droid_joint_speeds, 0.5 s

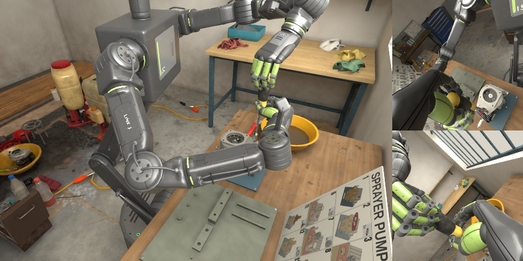R joints 42 44 -33 85 135 -74 16, 449 -134 1100, -63 78 -7, 78 62 -6, 19, tips 16 31 124, 23 63 125, 6 65 125, -10 42 56, -22 42 51. L joints 104 -5 -83 50 133 -91 -69, 442 -124 1161, -1 0 -100, 65 76 -1, 26, tips 13 -26 125, 21 -66 125, 5 -68 126, -13 -60 122, -28 -63 109. Torso joints 452. Base. Camera 446 -794 1476, -24 77 -60, 96 28 -2

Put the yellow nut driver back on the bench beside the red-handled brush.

[0.00, 0.00, 0.00, 0.00, 0.00, 0.00, 0.00, 0.96, 0.000, 0.000, 0.000, 0.000, 0.000, 0.000, 0.000, 0.000, 0.000, 0.000, 0.000, 0.000, 0.000, 0.000, 0.000, 0.00, 0.00, 0.00, 0.00, 0.00, 0.00, 0.00, 0.39, 0.002, 0.030, 0.000, 0.000, -0.033, 0.001, 0.001, -0.029, 0.000, 0.000, -0.043, -0.002, 0.002, -0.041, 0.001, 0.000, 0.000, 0.000, 0.000]
